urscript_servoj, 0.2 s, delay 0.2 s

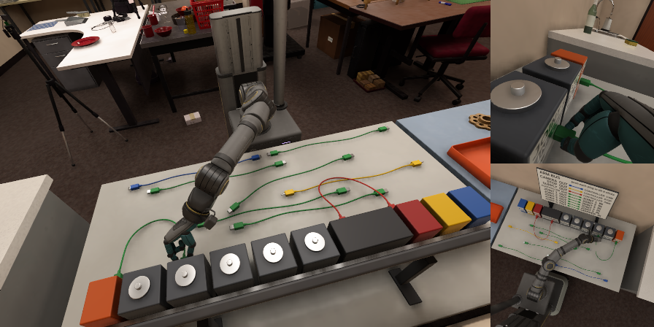R joints 2 65 -60 47 31 45 75, 650 -335 57, 51 -4 -86, -10 -100 -1, 3, tips 8 29 103, 13 52 105, 6 37 53. Torso joints 389. Base. Camera 902 -189 611, -68 10 -72, 23 97 -9
servoj([0.0310, 1.1365, -1.0423, 0.8187, 0.5389, 0.7814, 1.3022])
rq_move(247)
set_thumb([0.008, 0.029, 0.103])
set_index([0.013, 0.052, 0.105])
set_middle([0.006, 0.037, 0.053])
set_torso([0.389])
set_base([0.000, 0.000, 0.0000])

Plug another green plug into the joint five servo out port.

servoj([-0.0180, 0.9985, -0.9968, 0.9762, 0.5238, 0.7527, 1.0957])
rq_move(236)
set_thumb([0.008, 0.026, 0.103])
set_index([0.013, 0.053, 0.105])
set_base([0.000, 0.000, 0.0008])
